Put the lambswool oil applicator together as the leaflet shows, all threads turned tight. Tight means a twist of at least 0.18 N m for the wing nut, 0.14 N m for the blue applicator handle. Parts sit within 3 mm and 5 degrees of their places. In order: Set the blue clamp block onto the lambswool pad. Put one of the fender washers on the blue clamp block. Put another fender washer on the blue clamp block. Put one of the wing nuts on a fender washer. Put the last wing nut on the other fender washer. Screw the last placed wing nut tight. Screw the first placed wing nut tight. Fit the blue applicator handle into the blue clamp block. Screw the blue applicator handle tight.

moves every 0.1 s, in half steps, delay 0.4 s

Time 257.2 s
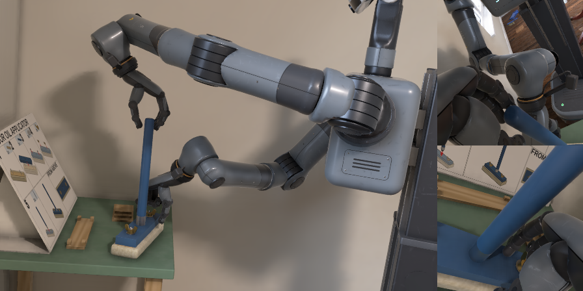C511 R473614578496600500412497548025t517520623i526580626m506544575r487540567e565584623 L464550572500600500404500473030t517475623i526428624m506428624r485428621e501506510

Ri500503501 L489506504
Ri500502501
Ri500501500
Ri500499500
Ri500498500 Li500502500
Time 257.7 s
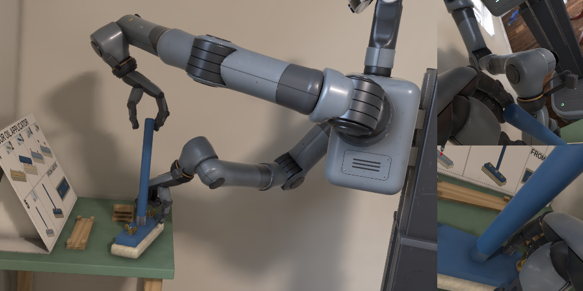C511 R473614578496600500412497548025t517520623i527580626m506544575r487540567e565584623 L463551572500600500404500473034t517478624i526428625m506428624r485428621e501507511

Ri500497500 L496504499t500505500i500497500m500495501r500495500
Ri500496500 L500502497i500496500r499494500
Ri499496500 L504500493i500496499m500496500
Ri499495500 L510496488i500498500
Ri499494500 L512496489498500499500
Ri499493500 L504498495498496499500
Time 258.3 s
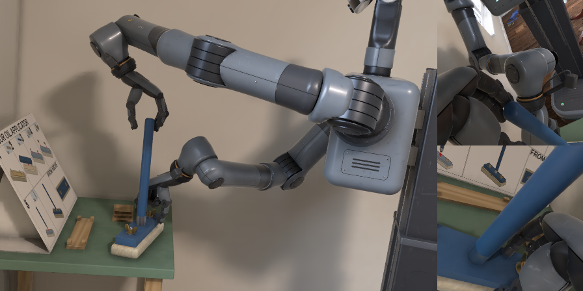C511 R472614578496600500412496548024t517520623i526578625m506544575r487540567e565584623 L463551572500600500404500473040t517482624i526425625m506425625r485424621e501507510

L497500500500490500500
Ri499492499 L496502502500482500500
Ri499491499 L496502502500468500500e501490467
L496502502500446500500
Ri499491499 L497500500500424500500
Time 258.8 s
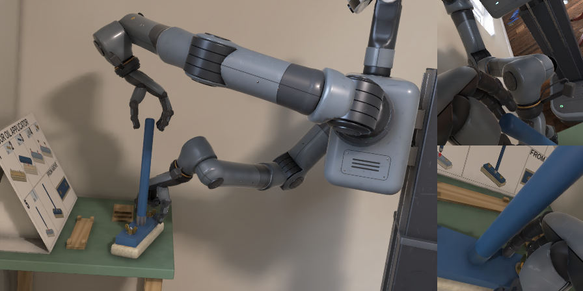C511 R472614578496600500413496548024t517520623i526577626m506544575r487540567e564584623 L465550570500600500405500470044t517483624i526423625m506423625r485422621e500506504

Ri499490499 L498502499500408500500e518476406
L496500499500400500500
Ri499489499 L497500500500396500500e536460413
Ri499488499 L497502500500402500500
L497502500503414500500e539452450
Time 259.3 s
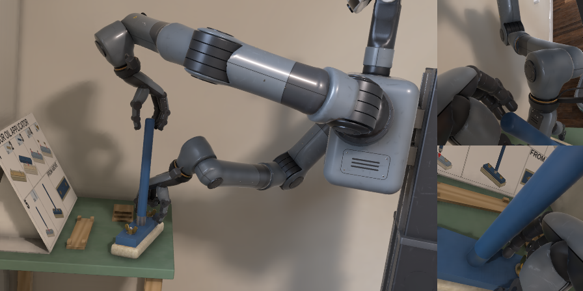C511 R471614578496600500413496548023t517520623i526576625m506544575r487540567e564584623 L465550570500600499435499424044t517483624i526423625m506423625r485422621e502502488

Ri499487498 L497500500502432501500
L499500502502454501500
L499502502500474500500
Ri499487498
Ri499487498 L497502503500498500500
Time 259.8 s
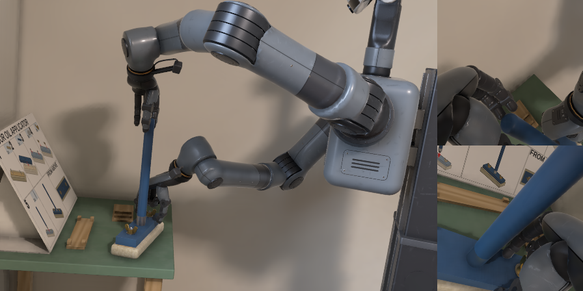C511 R471614578496600500413496548023t517520623i526575626m506544575r487540567e564584623 L464550570501600500512500401044t517483624i526423625m506423625r485422621e512491472

hold
L497502500
hold
hold
Ri499492499 L501500498
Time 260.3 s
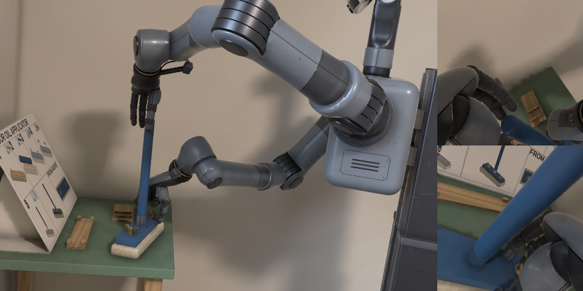C511 R471614579496600500413496549021t517520623i526571625m506544575r487540567e564584623 L465550570501600500523500403044t517483624i526423625m506423625r485422621e513489471

L501498498
Ri499494499
Ri499495499
Ri500496500
Ri500497500 L497502500
Ri500498500 Lt500494500i499506500m500505500r500505500
